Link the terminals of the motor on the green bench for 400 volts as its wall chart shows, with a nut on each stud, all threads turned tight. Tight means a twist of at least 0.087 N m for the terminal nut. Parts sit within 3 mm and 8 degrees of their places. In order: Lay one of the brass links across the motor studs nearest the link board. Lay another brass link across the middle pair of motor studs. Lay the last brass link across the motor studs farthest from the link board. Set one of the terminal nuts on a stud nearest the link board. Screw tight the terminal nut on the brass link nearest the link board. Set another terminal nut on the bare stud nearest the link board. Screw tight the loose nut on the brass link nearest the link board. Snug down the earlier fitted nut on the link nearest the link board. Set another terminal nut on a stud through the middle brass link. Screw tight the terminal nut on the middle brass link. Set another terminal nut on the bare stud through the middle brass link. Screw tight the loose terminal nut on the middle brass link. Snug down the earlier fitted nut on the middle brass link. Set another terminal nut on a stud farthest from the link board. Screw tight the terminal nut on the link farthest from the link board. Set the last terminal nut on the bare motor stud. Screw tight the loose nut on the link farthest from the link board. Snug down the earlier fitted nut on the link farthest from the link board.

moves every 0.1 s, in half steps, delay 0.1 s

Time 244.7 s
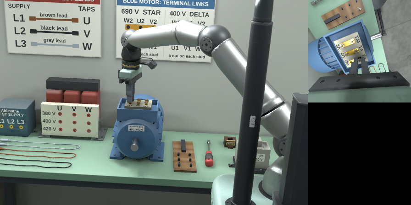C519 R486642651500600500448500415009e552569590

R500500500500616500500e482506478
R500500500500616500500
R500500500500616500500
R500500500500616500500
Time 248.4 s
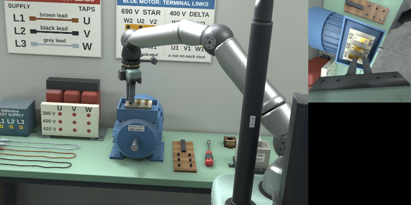C519 R487642651500600500565500424017e557569596

R500500500500384500500
R499502498500386500500
R500502500500402500500
R500500500500422500483
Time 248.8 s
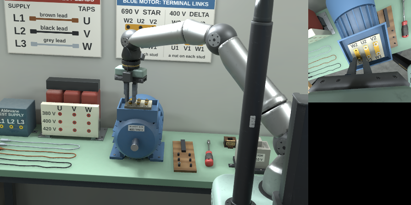C519 R486642650500600500599500489017e560570600

R500500500500456500500
R500500500500486500500
hold
R500500500500510500500
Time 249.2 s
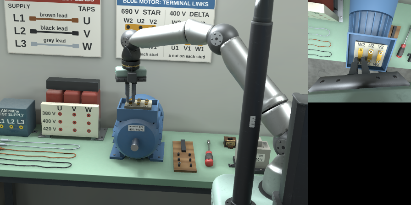C519 R486642650500600500598500517009e561570601

R500500500500550500500e489498486
R500500500500594500500
R500500500500614500500
R500500500500616500500
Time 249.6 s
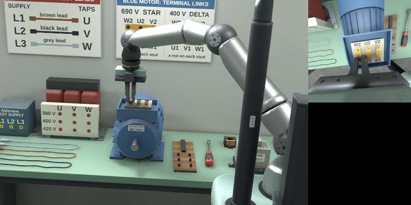C519 R486642650500600500595500468009e559569598

R500500500500616500500
R500500500500616500500
R500500500500616500500
R500500500500616500500e482500478
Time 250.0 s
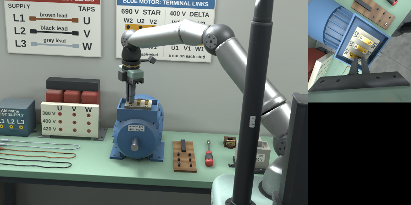C519 R486642651500600500535500406009e556569594

R500500500500616500500
R500500500500616500500
R500500500500616500500
R500500500500616500500
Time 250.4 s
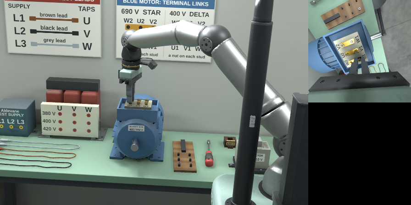C519 R486642651499600500448500415009e552569590

R500500500500616500500
R500500500500616500500
R501500498498616499500e479510479
R501500498498616499500
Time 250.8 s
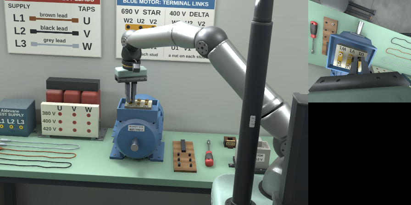C519 R486642651500600500400500499009e549571586

R501500498500616500500
R500500500500616500500
R500500500500616500500
R500500500500616500500
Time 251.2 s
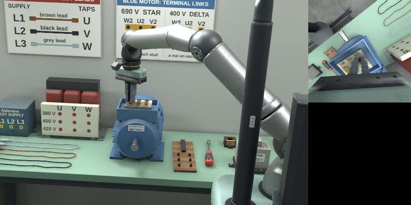C519 R487642651500600500428500570009e545572582

R500500500500618500500
R500500500500614500500e480514484
R500500500500598500500
R500500500500578500510
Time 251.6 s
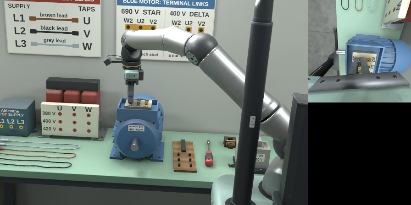C519 R487642651500600500515500599009e541575579

R500500500500544500508
R500500500500514500500
hold
hold
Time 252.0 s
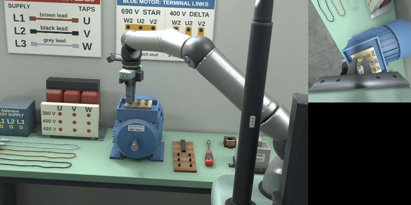C519 R487642650500600500535500594017e541576578

hold
R500498500500450500500
R500496500500400500500
R502496501500386500500
R500500500500384500500
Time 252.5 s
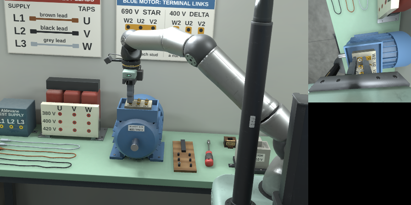C519 R487642650500600500476500597017e543573581

R500500500500382500500e511492512
R500500500500384500500
R500500500500384500500
R500500500500384500500
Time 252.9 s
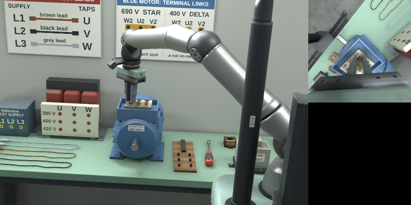C519 R487642651500600500409500541017e547571584

R500500500500384500500
R500500500500384500500
R500500500500384500500
R500500500500384500500
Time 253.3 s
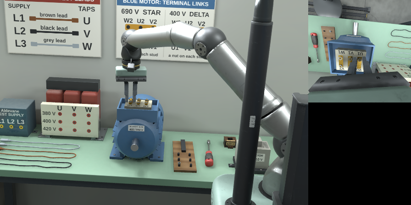C519 R486642651500600500406500465017e551570588

R500500500500384500500e511498514
R500500500500384500500
R498500499500382500500
R500500500500382500500
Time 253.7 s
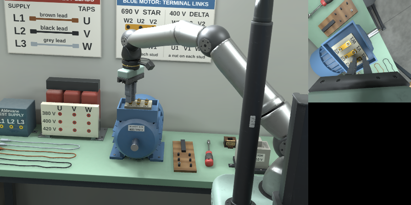C519 R486642650500600500469500405017e554569592

R500500500500384500500
R500500500500384500500
R502500501500384500500
R502502501500384500500
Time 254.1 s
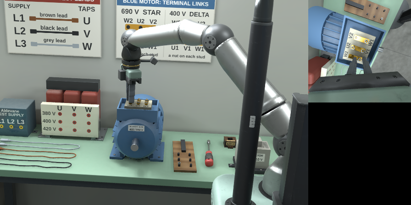C519 R486642651500600500556500417017e558569596

R500502500500384500500e509502513
R498502499500386500500
R499500498500402500500
R502500501500422500483
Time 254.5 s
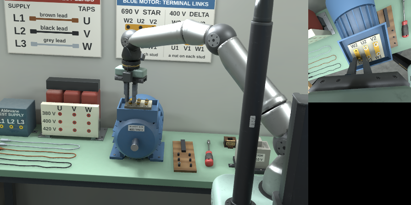C519 R486642650500600500600500497017e560570599

R500500500500454500500
hold
hold
R500500500500508500500
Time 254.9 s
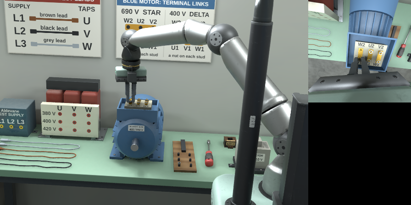C519 R486642650500600500598500517009e561570600

R500500500500548500500
R500500500500592500500
R500500500500610500500
R500500500500612500500
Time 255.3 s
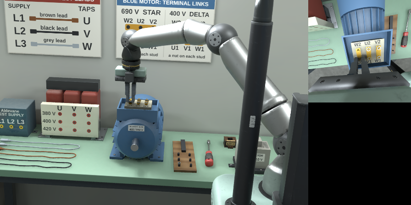C519 R486642650500600500595500470009e559569598

R500500500500612500500
R500500500500612500500e482500478
R500500500500612500500
R500500500501612498500
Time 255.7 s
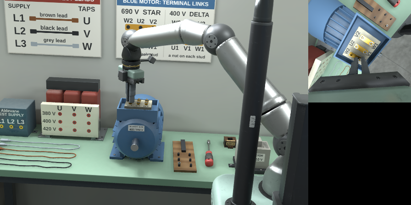C519 R486642651499600500529500404009e556569594

R502500501500612500500
R502500501500612500500
R500500500500612500500
R500500500500612500500
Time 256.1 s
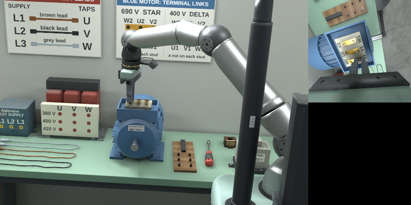C519 R486642651500600500455500411009e553569590

R501500498500614500500
R501500498500614500500e481506480
R501500498498612499500
R501500498498608499500
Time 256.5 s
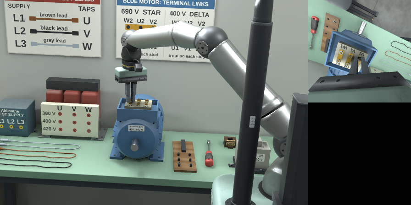C519 R486642651500600500401500488009e549571586

R500500500500594500500
R500500500500578500500
R500500500500566500500
R500500500500558500500
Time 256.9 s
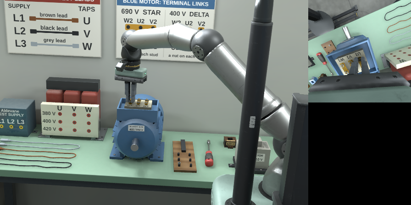C519 R486642651500600500410500544009e547572584

R500500500500550500500
R500500500500546500500e489504488
R500500500500542500500
R500500500500536500500
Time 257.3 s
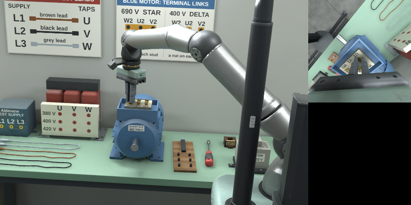C519 R487642651500600500436500577009e545573582

R500500500500532500500
R500500500500528500500
R500500500500518500500
hold
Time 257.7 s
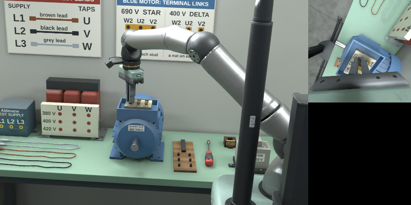C519 R486642651500600500451500587009e544573581

hold
R500500500500510500500
R500500500500520500500
R500500500500520500500
